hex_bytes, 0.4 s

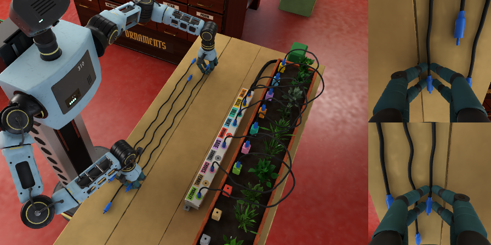R -200 1187 589, 1 100 2, 90 0 -43, 2, tips 18 -7 131, 19 11 131, -19 10 130, -19 -14 129. L 105 1186 1192, 0 100 -2, -89 1 46, 2, tips 18 7 132, 19 -10 132, -19 -12 131, -19 12 131. Base. Camera 1202, 0 81 59, 100 0 0

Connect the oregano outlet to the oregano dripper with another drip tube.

8547FA64E800800800FFF8008008008008008008008008008008008008527FA64B800800800FFF800800800800800800800800800800800800800800800
